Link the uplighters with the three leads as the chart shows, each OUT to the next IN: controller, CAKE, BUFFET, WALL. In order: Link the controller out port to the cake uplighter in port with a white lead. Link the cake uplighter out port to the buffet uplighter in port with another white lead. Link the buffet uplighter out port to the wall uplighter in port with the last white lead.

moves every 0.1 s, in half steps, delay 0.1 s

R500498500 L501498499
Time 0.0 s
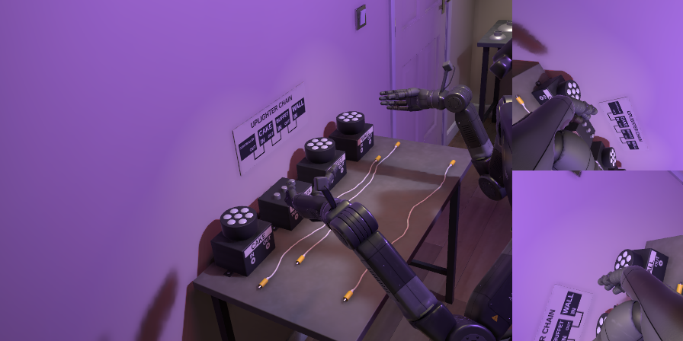C528 R590661647400492502500532595096t515488623i521606624m504606625r487607622l472604602e667727599 L515647505520489597589460478096t515512623i521394624m504394625r487393622l472396602e575699421

B499499495
B498495482
L501498501 B496490465
B495485449
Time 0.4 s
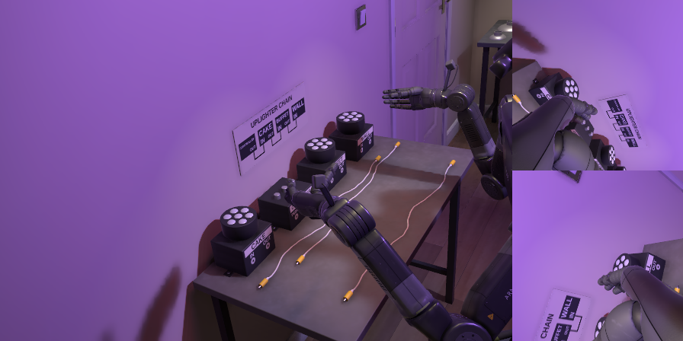C528 R595661649400492505503531595096t515488623i521606624m504606625r487607622l472604602e669727599 L516647509523489597588459475096t515512623i521394624m504394625r487393622l472396602e573698423

B493482437
B492481431
B491481430
B492482435
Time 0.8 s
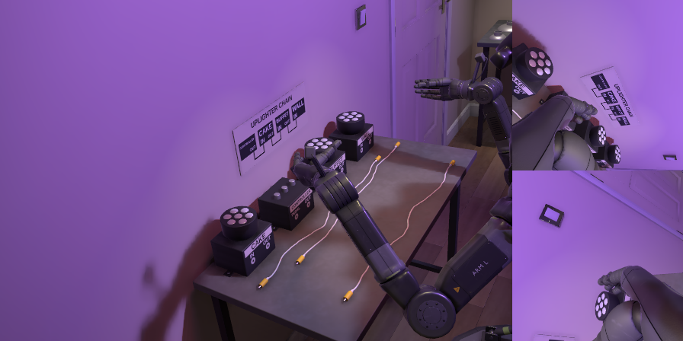C528 R626661665403492523519532593096t515488623i521606624m504606625r487607622l472604602e689727602 L523647542540489591582459460096t515512623i521394624m504394625r487393622l472396602e565698444

B493484445
B495488458
R499498497 B498494477
hold
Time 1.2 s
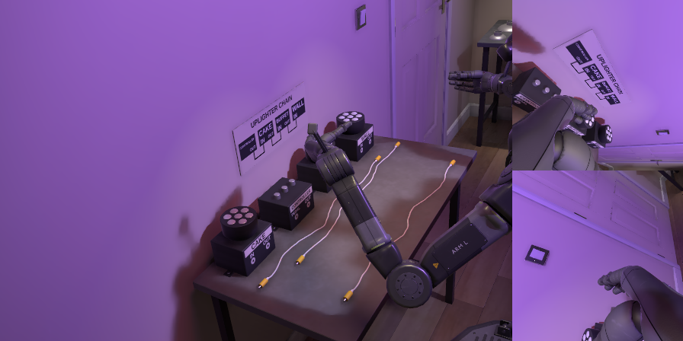C528 R654662673407492537533532589096t515488623i521606624m504606625r487607622l472604602e708727601 L534647566552490584575460448096t515512623i521394624m504394625r487393622l472396602e560699465

hold
hold
hold
hold
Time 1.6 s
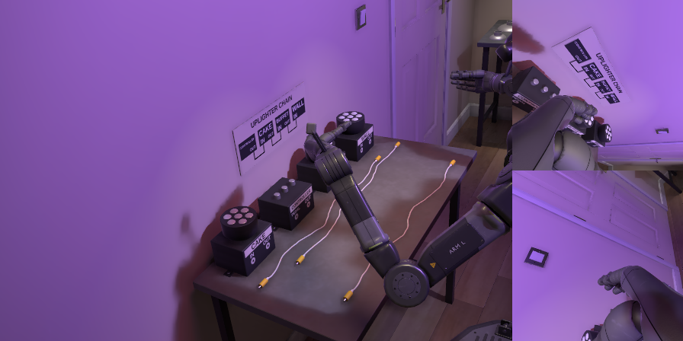C528 R654661672407492537533532589096t515488623i521606624m504606625r487607622l472604602e709727600 L534647566553489584575459448096t515512623i521394624m504394625r487393622l472396602e560699467

hold
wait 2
E508500
E529500
E552500
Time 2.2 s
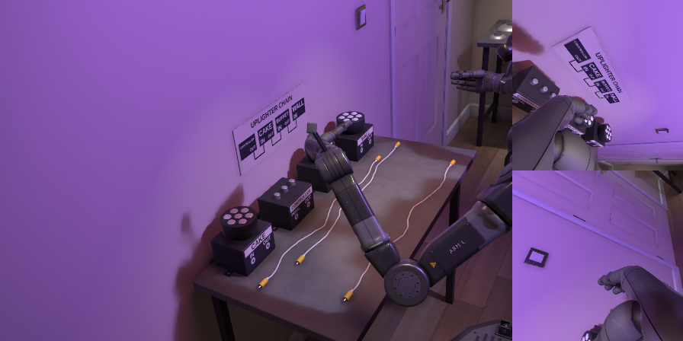C528 R654661672407492537533532589096t515488623i521606624m504606625r487607622l472604602e709727600 L534647566553489584575460448096t515512623i521394624m504394625r487393622l472396602e560698467

E565500
E555500
hold
hold
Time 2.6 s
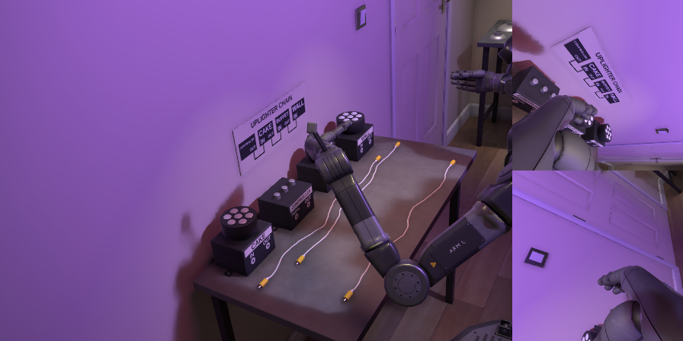C528 R654661672407492537533532589096t515488623i521606624m504606625r487607622l472604602e709727600 L534647566553489584575460448096t515512623i521394624m504394625r487393622l472396602e560698467

hold
hold
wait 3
Lm500502500
Li498500500m500519499r500511501l500502501
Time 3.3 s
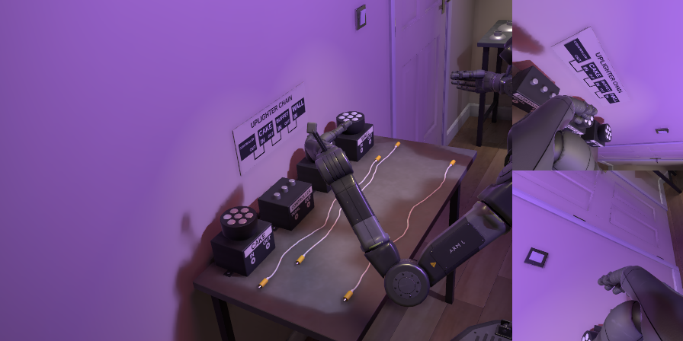C528 R654661672407492537533532589096t515488623i521606624m504606625r487607622l472604602e709727600 L534647566553489584575460448096t515512623i521394624m504394625r487393622l472396602e560698467

Li496500500m500544485r500542494l502524507
Li495500500m502556462r502564467l506554496
Lm502542456r503552448l507562468
Li498500500m502519468r502525456l504539454
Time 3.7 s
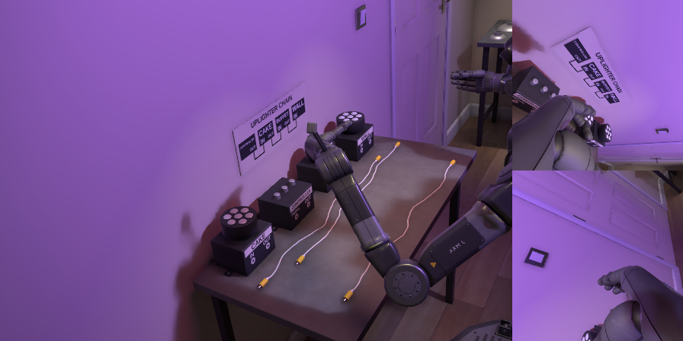C528 R654661672407492537533532589096t515488623i521606624m504606625r487607622l472604602e709727600 L534647566553489584575460448081t515512623i517394624m504438610r488436614l474422609e560698467

Ll502512462
Lm500501494r500500495
Lm500500495r500499495l501499494
Rm500498500 Lr500500498l500500498
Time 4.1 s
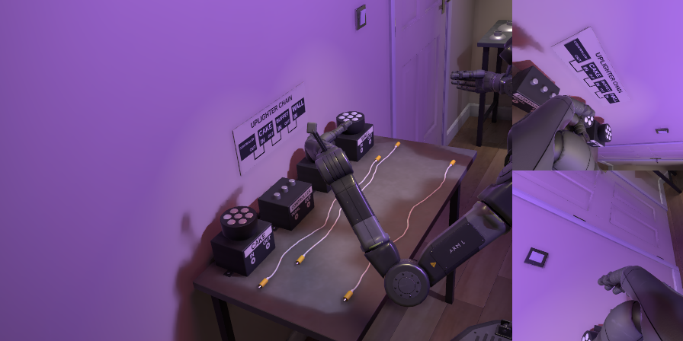C528 R654661672407492537533532589096t515488623i521606624m504606625r487607622l472604602e709727600 L534647566553489584575460448072t515512623i516395624m506457578r490461571l479461562e560698467

Ri498500500m500481499r500489501l500498501 Lr500500498
Ri496500500m500456485r500458494l502476507 Lr500500498
Ri495500500m502444462r502436467l506446496 Lr500500498
Rm502458456r503448447l507438468
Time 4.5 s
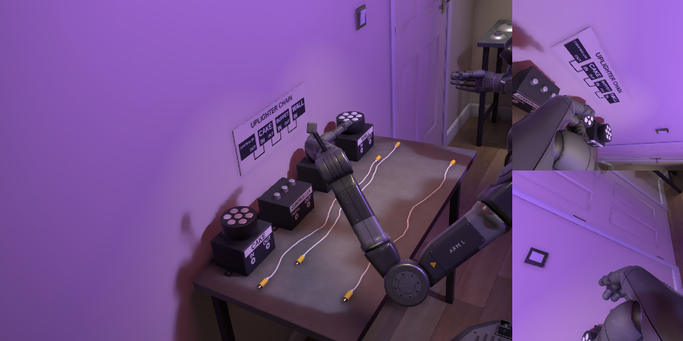C528 R654661672407492537533532589086t515488623i518605624m504574618r487579621l473590608e709727600 L534647566553489584575460448072t515512623i516395624m506456574r490460567l478461560e560698467

Ri498500500m502481468r502475456l504461454
Rl502488462
Rm500499493 Lr500499500
Ri500499500m500500495r500501495l501501494
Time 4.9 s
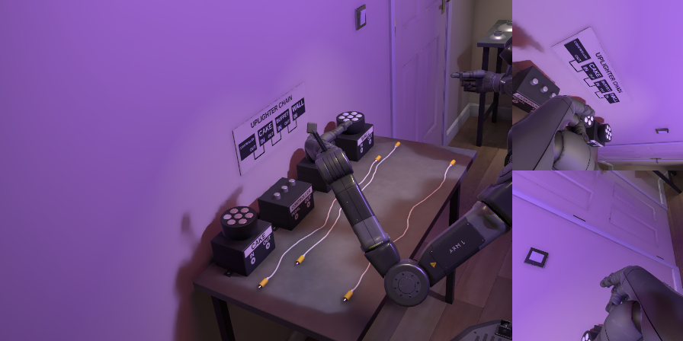C528 R654661672407492537533532589071t515488623i516605624m506543579r490539571l478539563e709727600 L534647566553489584575460448072t515512623i516395624m506457574r490460566l478461560e560698467

R494494503501500499500t500506501i499494501l500500498 L496500496503500497500t500494501i499505501
R485488510503498497500t500511501i499489501 L490502490505500491500t500489501i499511501
R465476522505494491500t500512501i500486501 L482506484509498484500t500489501i500512501
R445462536508490486500t500513500i500486500 L478508480512498478500t500487500i500513500
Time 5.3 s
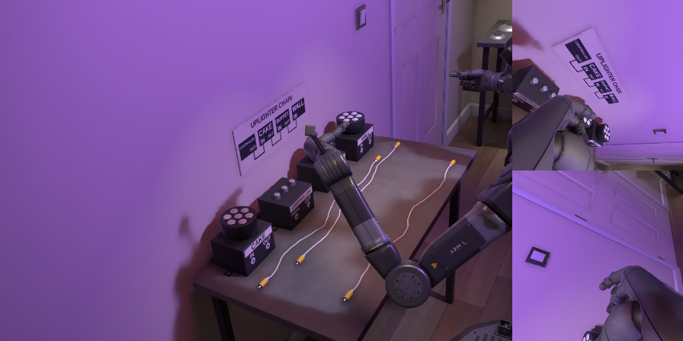C528 R653661673407493537533531589063t515493624i515599625m506544574r490540567l479539560e709727602 L533647565552487584574459447063t515507624i515400625m506457574r490460566l478461560e560699467

R424450549511488480500t500513500i500487500 L472510474516498471500t500487500i500513500
R413442558512488478500t500513500i500487500 L466510471520500467500t500487500i500513500
R406438563512486476500t500514500i500487500e483412615 L462512467521498462500t500487500i500513500
R403434563515486475500t500512500i500488500e480402610 L459512465521498462500t500488500i500512500
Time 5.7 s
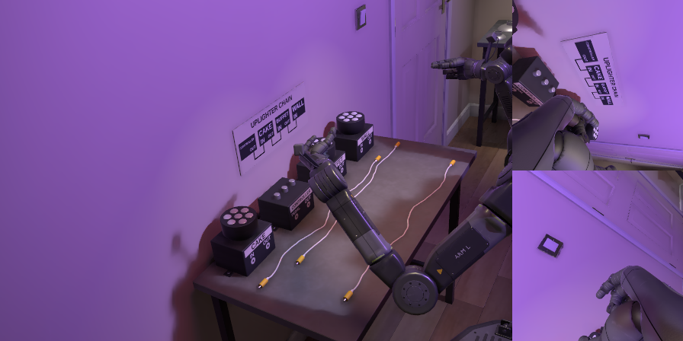C528 R638652683404503529529521594035t515511624i515579625m506544574r490540566l478539560e706717620 L527648560547468582566451443037t515489624i515419625m506457574r490460566l478461560e564703465

R403436560515484473500t500510500i500493500 L461512463521498462500t500490500i500511500
R403440560516484471500t500508500i500495500 L463512463523498461500t500491500i500505500
R406448554516484468500t500501500i500496500 L463512463523498461500t500498500i500504500
R414462545517484467500t501513497i502483496m500500498r500500497l501500498 L463510463523498461500t500497500
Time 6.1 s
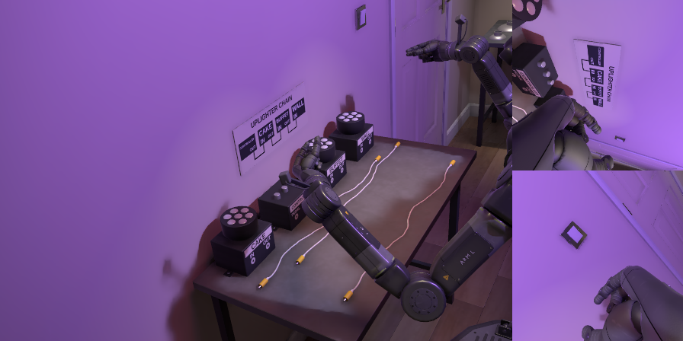C528 R619641695404518520521507597018t515523624i515570625m506543574r490540566l478539560e701699639 L519650554535446577553444437019t515477624i515430625m506457574r490460566l478461560e568709465

R426476532517482464500t500502500i500498500m500500501r500500499l501500500 L462508464523498461500t500498499i500504499
R437490523519482463500t501511498i501491498m500500499r500500499l500500499 L463510466523498461500t501485496i502515496m500500498r500500498l501500498
R447502513519484463500t499496501i498508502m500500501r500500501l500500501 L465510464523498464500t500497500i500503500m500499500r500500499l501500500
R452512504519486463500i499505501 L465510464523496464500t501488497i501511497m500500498r500500498l500500498
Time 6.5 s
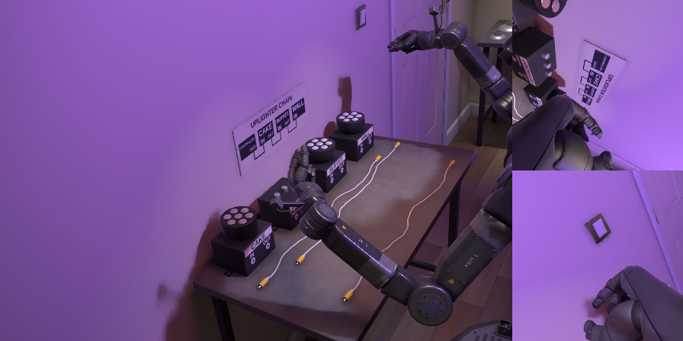C528 R606639701409539513511492599007t516531623i516561624m506543573r490540565l479539559e694684647 L511652547518429568539441429007t516469623i516439623m506457573r490460566l479461559e572713466

R458520499519486463500m500500501 L465508464523496461500t500506502i499493502m500500502r500500501l500500501
R463526496517486461500 L465508464523498461500t499505501i499494501e517514511
R470532491517486461500 L465508464523498461500t499508502i499491502m500500502e515512511
R473536488517486461500 L463508466523498461500
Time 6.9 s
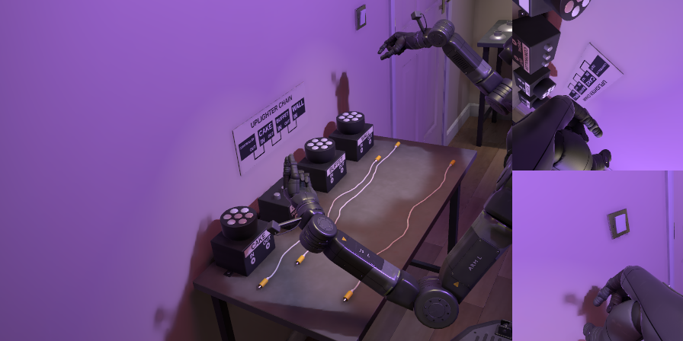C528 R598644701420560510498480598014t515526624i515567625m506543574r490540566l479539559e689678650 L503653540497418557526444421012t515472624i516435625m506457574r490460566l479461559e576716467

R477542484516486463500 L463508466521498462500
R480542481517486464500 L465506464521498462500
R482546478519488463500 L466506466521498462500
R484552476517488461500 L466504466523496461500
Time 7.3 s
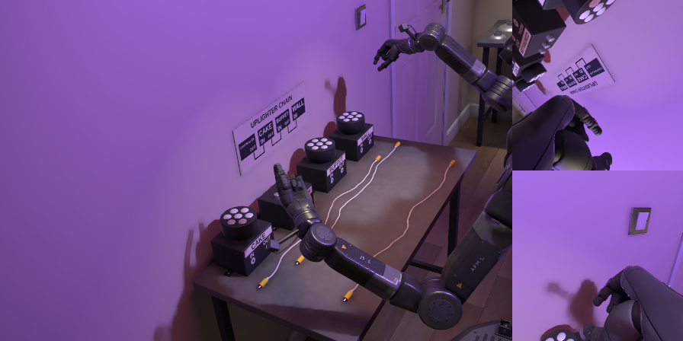C528 R595652699434575511485473595015t515526624i515567625m506543574r490540566l479539559e686675650 L496655534478415547515449415015t515474624i515432625m506457575r490460566l479461560e578717468

R486554474517488461500 L466504466523496461500
R488556472517488461500 L465504464523498461500
R489556473517488461500 L463504466523498464500
R488558472517488461500 L463504466523498464500
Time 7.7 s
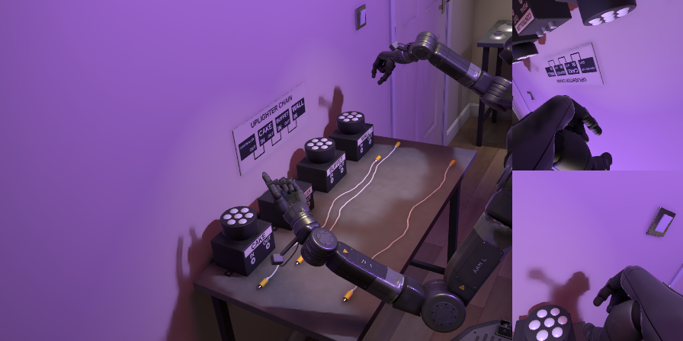C528 R592664695457589516468468589015t515526624i515567625m506543574r490540566l479539559e685675650 L487656527453418533503461408015t515474624i515432625m506457575r490460566l479461560e579718466

R489558473517488461500 L463504466523496461500
R489560471517488461500 L465504464523498461500
R489560471517488461500 L466502466523498461500
R489562471517488461500e480502498 L465502464521498462500
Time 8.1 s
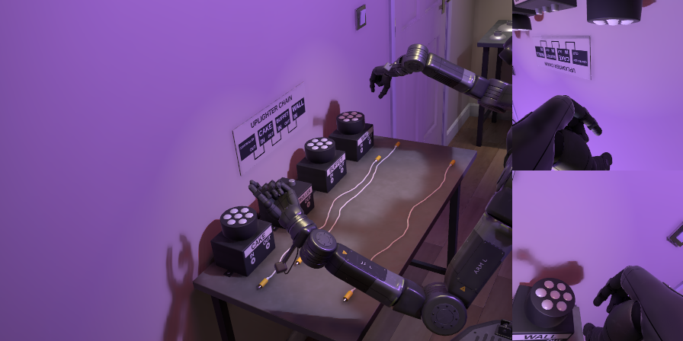C528 R591676690479595524453469583015t515526624i515567625m506543574r490540566l479539559e682676650 L479658520433429521497474403015t515474624i515432625m506457575r490460566l479461560e578716462

R489562471516488460500 L463502466521498462500e486472457
R489560471516488460500 L463502466521498462500e483464451
R489560471517488461500 L465500467523498461500e481454444
R491562472517488461500 L466500469523496461500
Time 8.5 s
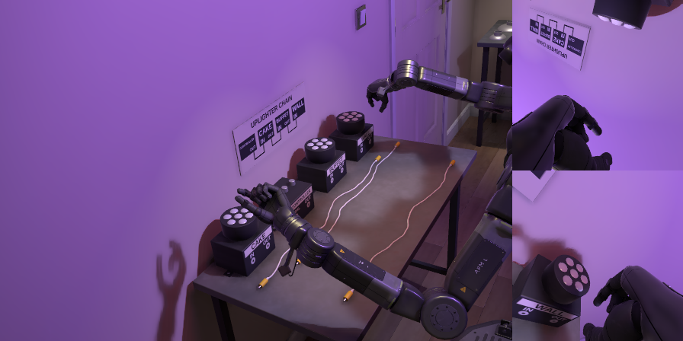C528 R589688685502594533440475576015t515526624i515567625m506543574r490540566l479539559e678677649 L471659514417445511494489401015t515474624i515432625m506457575r490460566l479461560e575711454

R491564472517488461500 L471500476523496461500
R491564472517488461500 L477500484524496462500
R491564472517488461500 L484502493526494464500
R491564472517488461500 L493504502527492465500
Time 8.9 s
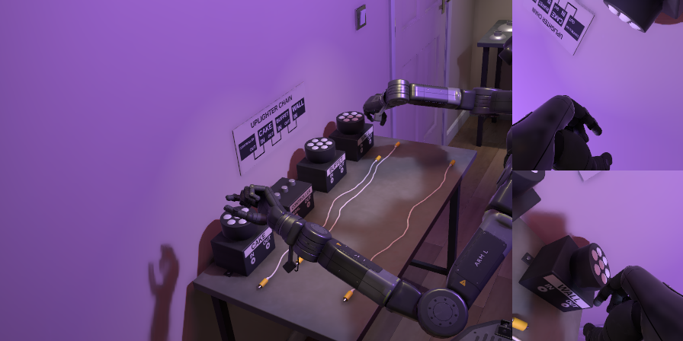C528 R588700680522587544429484568015t515526624i515567625m506543574r490540566l479539559e672679647 L465660509406467502496506400015t515474624i515432625m506457575r490460566l479461560e570697440

R491568472517488461500 L502506507526490467500
R492572473516488463500 L509508517526488467500
R491578481513490468500 L517508529526486467500
R490582490509494478500 L527508542527484468500
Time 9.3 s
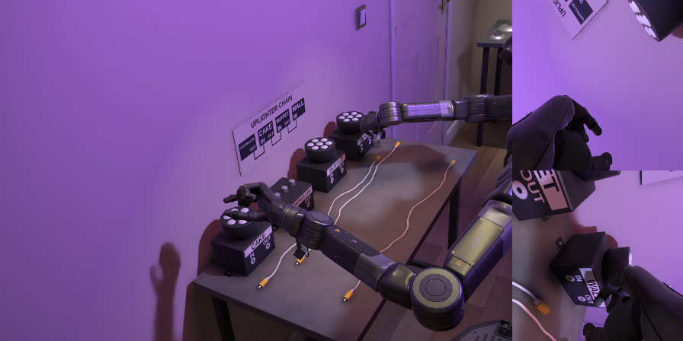C528 R586713676539574555421496561015t515526624i515567625m506543574r490540566l479539559e666682644 L464663511401489491506523403015t515474624i515432625m506457575r490460566l479461560e565679432

R490574499505496489500e482522484 L533512547526482469500
R494554503e491514489 L534518548524482468500
R497530503 L531526543522480468500
L528532537520478467500
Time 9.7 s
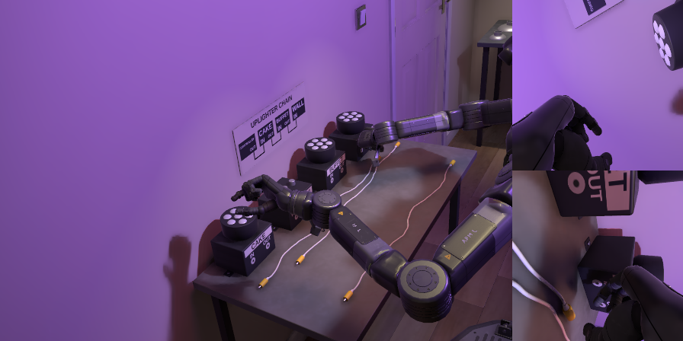C528 R584725675543569558419500559015t515526624i515567625m506543574r490540566l479539559e662687641 L470667518403512480523535409015t515474624i515432625m506457575r490460566l479461560e561678437

L525546529514476467500
R503498500 L519558521510476466500
L515572511504474463500
L510578504500474465500
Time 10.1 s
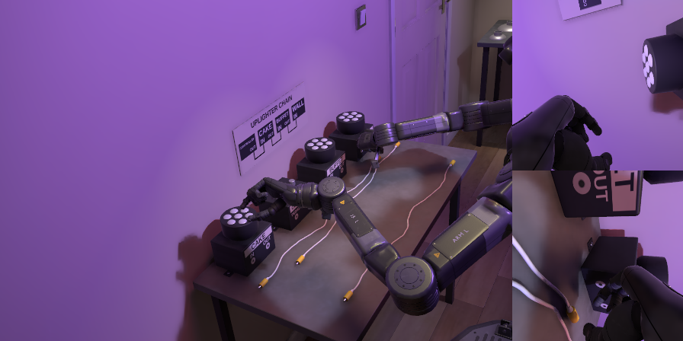C528 R584727675543569558419500559015t515526624i515567625m506543574r490540566l479539559e662687640 L474678523412535468545536418015t515474624i515432625m506457575r490460566l479461560e558683447

L510582501500474465500
L508586500499474463500e490520548
L507584498499474463500e490518548
L507584498497474465500e490518551
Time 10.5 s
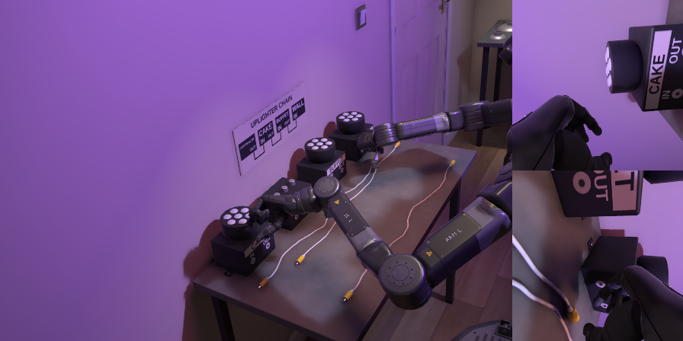C528 R584727675543569558419500559015t515526624i515567625m506543574r490540566l479539559e662687640 L476695523430554454565522427015t515474624i515432625m506457575r490460566l479461560e557687455

L506588500499474466500e495522553
L503588500499476466500
L499588501499480472500
L493586504499488483500
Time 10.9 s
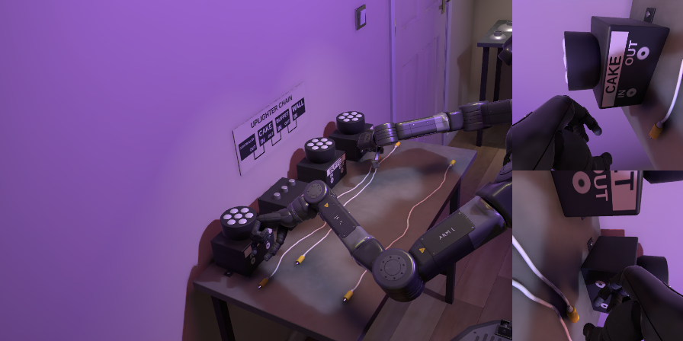C528 R584726675543569558419500559015t515526624i515567625m506543574r490540566l479539559e662687640 L477710522449565444578507437015t515474624i515432625m506457575r490460566l479461560e555691464

L495566506500494492500
L497534503
hold
hold
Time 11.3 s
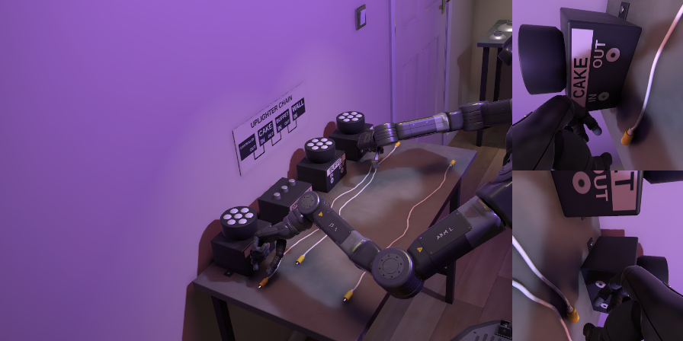C528 R584727675543569558419500559015t515526624i515567625m506543574r490540566l479539559e662687640 L476723523458569441582500442015t515474624i515432625m506457575r490460566l479461560e556694470

hold
hold
L501496499
R503496500 L501494499
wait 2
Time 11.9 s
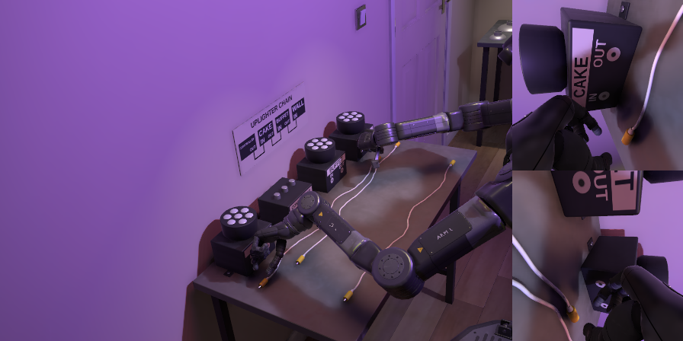C528 R584726675543569558419500559015t515526624i515567625m506543574r490540566l479539559e662687640 L476723523458569441581500442015t515474624i515432625m506457575r490460566l479461560e556694470

R501498499
hold
L501500501
L499510501
L497520503
L499518501
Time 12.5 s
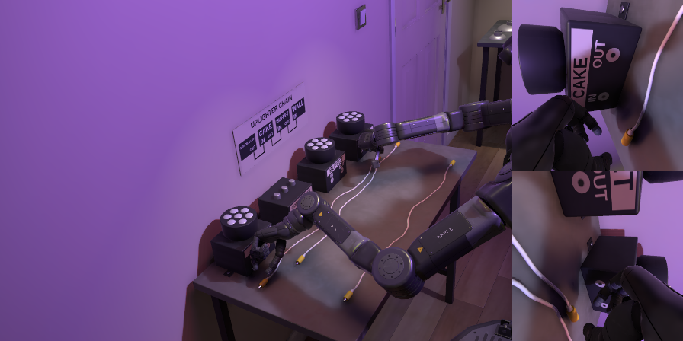C528 R585726675543569558419500559015t515526624i515567625m506543574r490540566l479539559e662687640 L476724523458569441581500442015t515474624i515432625m506457575r490460566l479461560e556694470

hold
hold
hold
R507508498500498500500t500503500i500498500 L501506499
R513522498500496500500t501507499i501493499m500500499 L503518497
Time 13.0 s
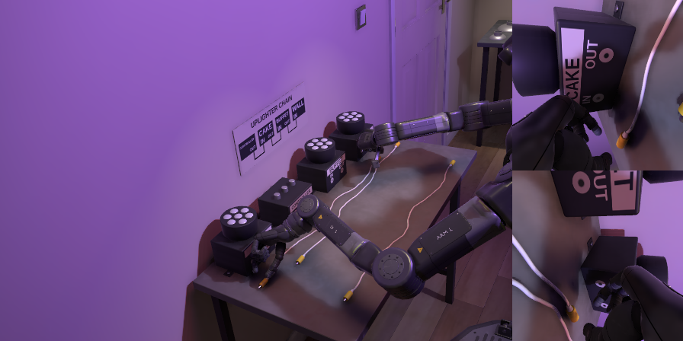C528 R584726675543569558419500559015t515526624i515567625m506543574r490540566l479539559e662687640 L476726523458569441581500442015t515474624i515432625m506457575r490460566l479461560e557695471

R511536500t500502500i500498500m500501500 L503534497501502501500
R503540503t501507498i501493498m500500499 L503538497
R496532504t499498501i499502501m500500501 L501534499
R492520506 L501524499
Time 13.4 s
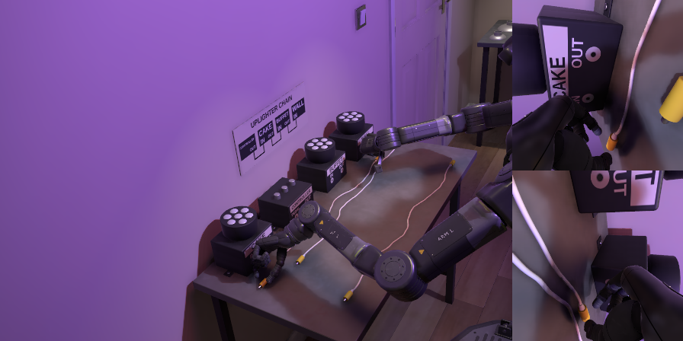C528 R586732675542569559418500558008t515530624i516563625m506544574r490540566l479539559e664690640 L476732523457569442581500441015t515474624i515432625m506457575r490460566l479461560e558697470

Ri499504501
R499502501t500499500
R501500499499498501500i500502500 L501500499
Ri500502500
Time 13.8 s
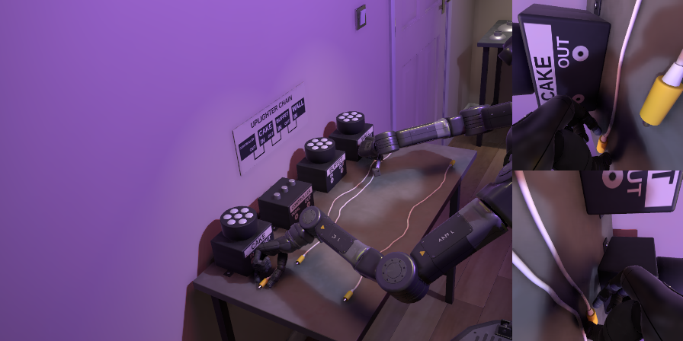C528 R585735676542569559418500558010t514528624i515564625m506544574r490540566l479539559e663691639 L476735523457569442581501441015t514474624i515432625m506457575r490460566l479461560e559698470

Rt501500500
R501500499500500500500i500502500 Lt501500500
Rt501502500i500499500 Lt501498500i500502500
R503502500t501505500i500497500 Lt501495500i500504500
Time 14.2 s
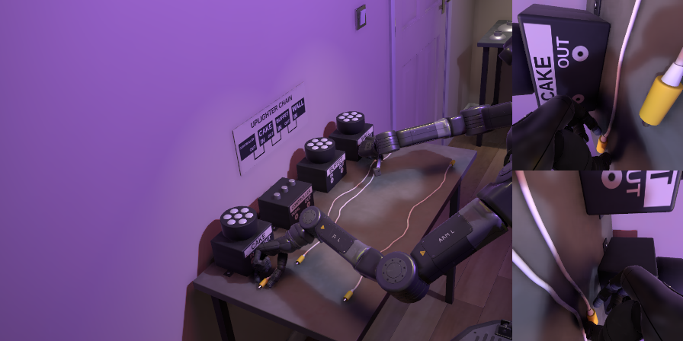C528 R584735676541569559418500557011t514528624i515565625m506544575r490540566l479539559e663691639 L476735523457569442581501441015t514474624i515432625m506457575r490460566l479461560e559698470

L501502499
R503502500t501505500i501496500 Lt501495500i500504500
R503502500t501505500i501495500 L501500499t501496500i500505500
Lt501496500
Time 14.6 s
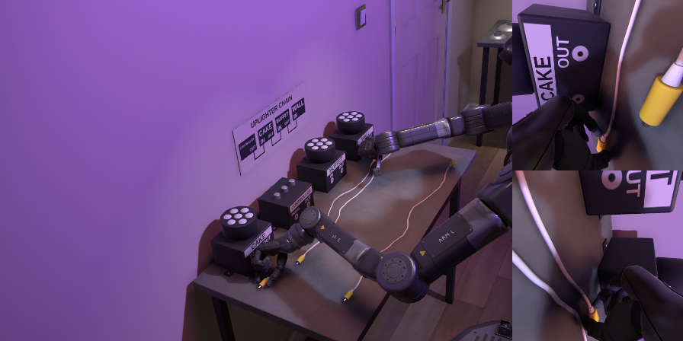C528 R584735676541569559418499557006t514533624i515563626m506544575r490540566l479539559e663691639 L476735523457569442581501441009t514470624i515434626m506457574r490460566l479461560e559698471

Rt501504500i501494500 Lt501496500i501506500
Rt500505500i501493500 Lt501496500i501507500
Rt500501500i500496499 Lt501496500i501507499
Rt501506498i501492497m500500499r500500499l500500499 Lt500496500i501509499
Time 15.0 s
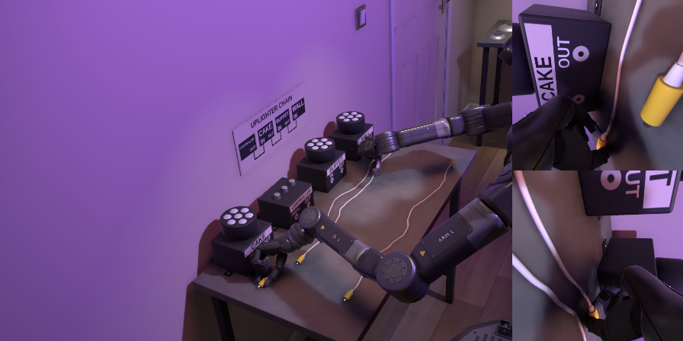C528 R584734676541569560418499557002t515535625i515561627m506544575r490540566l479539559e663691639 L476735523457569442581501441003t515465624i515438627m506457574r490460566l479461560e559698471

Rt501511496i502488495m500500497r500500497l501500497 Lt501499500i501506499
Rt502513495i503485495 Lt501494498i502510497m500500499r500500499l500500499
Rm500500497r500500497 Lt501489496i502514495m500500497r500500497l501500497
Rm500500497r500500497l501501498 Lt502487495i503516494
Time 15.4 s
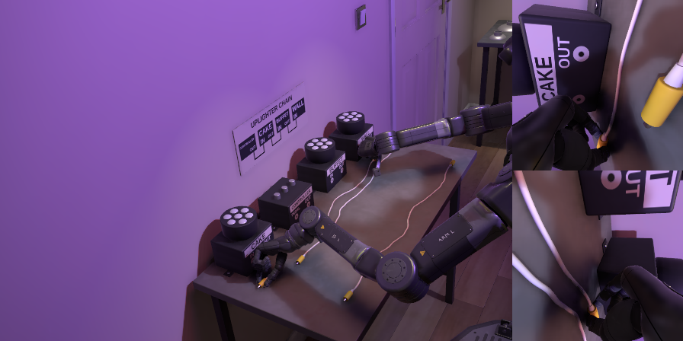C528 R584735676541569560418499557000t515537624i515561626m506544572r490540564l479539557e663691639 L476735523457569442581501441002t515465625i515440627m506457574r490460566l479461559e559698471

R504496498t502515495i503482494m500500497l501500498 L503494497t502484494i503518494m500500497r500500497
R504484498i503481493m500500497r500500497l500500498 L504482498t502483494i503518493m500500497r500500497l501500497
R508458494t501516495m500500497r500500497l500500498 L506458497i503519493m500500497
R514426488t501514495i502485494m500500497l500500498e511470518 L511428494500504500500t501488496i502513495m500500497r500500497e488472481
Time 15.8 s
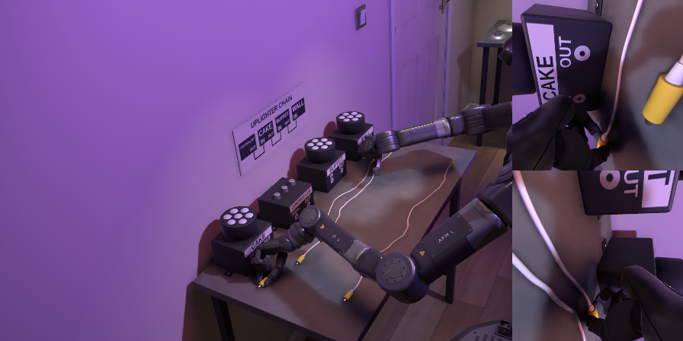C528 R584733676541569559418500557000t515536624i516560626m506544569r490540560l479539554e663691639 L476733523457569442581501441000t515464624i516441626m506456570r490460562l479461555e559698470

R507418469500490500500t500510497i501490497m500500497r500501497l500501498e512468519 L515422492500514500500t501492498i501508498m500500497r500500497l500500498
R491434442500476500500t501508498i501492498m500500497e507476512 L518440495500528500500m500500497
R468462420500464500500t501510497i502490497m500500497l500501499e497492503 L517468499500538500500m500500497r500499497l500499498
R455482414500458500500t501508497i502491497m500501498r500502499l500501499 L514484500500542500500t501491497i502510497m500500497
